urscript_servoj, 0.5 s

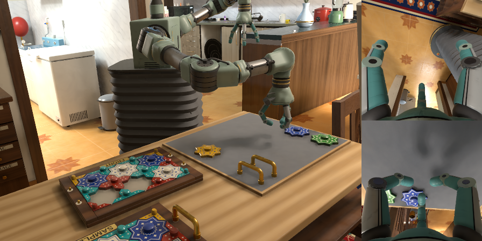R joints 68 50 -66 84 -144 118 56, 538 -362 64, -1 0 -100, -42 91 1, 37, tips 0 -26 133, 23 13 133, -23 13 133. L joints 118 50 -95 113 -109 122 -68, 420 243 299, 0 0 -100, 0 -100 0, 142, tips 0 82 147, 71 -41 147, -71 -41 147. Torso joints 341. Base. Camera 395 -1505 507, -18 92 -34, 98 17 -6
servoj([1.1944, 0.8710, -1.1482, 1.4710, -2.5135, 2.0630, 0.9827]) # right
rq_move(189) # right
set_thumb([0.000, -0.026, 0.133]) # right
set_index([0.023, 0.013, 0.133]) # right
set_middle([-0.023, 0.013, 0.133]) # right
servoj([2.0594, 0.8691, -1.6517, 1.9641, -1.9022, 2.1294, -1.1900]) # left
rq_move(0) # left
set_thumb([0.000, 0.082, 0.147]) # left
set_index([0.071, -0.041, 0.147]) # left
set_middle([-0.071, -0.041, 0.147]) # left
set_torso([0.341])
set_base([0.000, 0.000, 0.0000])

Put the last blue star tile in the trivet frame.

servoj([1.2975, 0.5975, -1.2446, 1.1173, -2.4993, 1.9755, 0.9327]) # right
set_thumb([0.000, -0.027, 0.133]) # right
servoj([2.0606, 0.8703, -1.6497, 1.9677, -1.9009, 2.1300, -1.1871]) # left
set_base([0.000, 0.000, 0.0002])
